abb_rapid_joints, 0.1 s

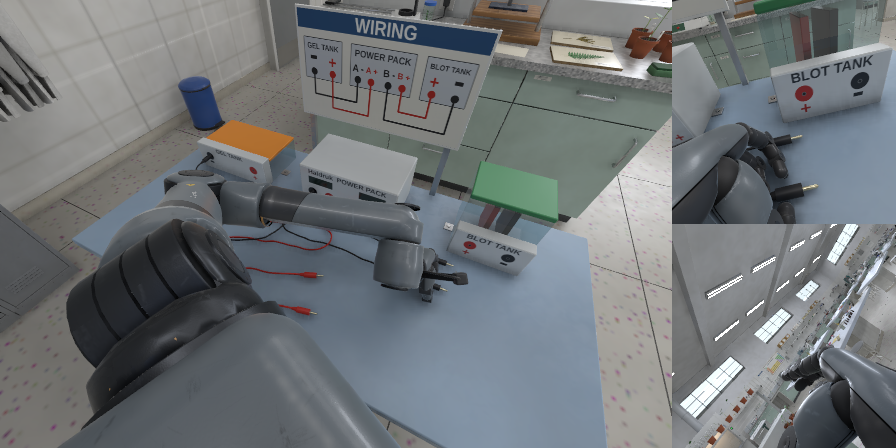R joints 108 82 -61 135 -145 74 -6, 511 -45 569, 71 69 12, 68 -72 12, 96, tips 17 -13 122, 29 106 123, 6 107 125, -18 107 121. L joints 16 65 -37 127 -155 71 -78, 467 162 1, 16 -36 -92, -82 -56 8, 13, tips 17 -26 107, 26 -67 109, 6 -44 75, -13 -40 67. Torso joints 615. Base. Head 49 49. Camera 102 59 567, 43 50 -75, 75 -66 0
T_ROB_R: MoveAbsJ [108.0,82.0,-60.8,134.8,-145.3,74.1,-6.2], vmax, fine, tool0;
T_ROB_R: g_MoveTo 96.0;
T_ROB_R: Set_thumb [16.8,-12.7,121.9];
T_ROB_R: Set_index [29.1,106.0,123.5];
T_ROB_R: Set_middle [5.6,107.0,124.6];
T_ROB_R: Set_ring [-18.0,106.8,121.1];
T_ROB_L: MoveAbsJ [16.1,64.5,-36.6,127.0,-154.7,70.6,-78.0], vmax, fine, tool0;
T_ROB_L: g_MoveTo 12.9;
T_ROB_L: Set_thumb [17.2,-25.8,107.4];
T_ROB_L: Set_index [25.8,-66.8,108.6];
T_ROB_L: Set_middle [5.6,-43.6,74.6];
T_ROB_L: Set_ring [-13.1,-40.1,66.8];
Set_torso [615.1];
Set_base [0.0,0.0,0.0];
Set_head [48.8,48.7];

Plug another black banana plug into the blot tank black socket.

T_ROB_R: MoveAbsJ [107.9,82.1,-60.9,134.7,-145.4,74.0,-6.1], vmax, fine, tool0;
T_ROB_L: MoveAbsJ [16.0,64.2,-36.9,126.5,-155.2,70.4,-77.9], vmax, fine, tool0;
T_ROB_L: g_MoveTo 13.3;
T_ROB_L: Set_thumb [17.2,-25.9,107.3];
T_ROB_L: Set_index [25.4,-67.2,108.4];
T_ROB_L: Set_middle [5.6,-43.4,74.3];
T_ROB_L: Set_ring [-13.1,-40.5,66.8];
Set_head [48.7,48.6];
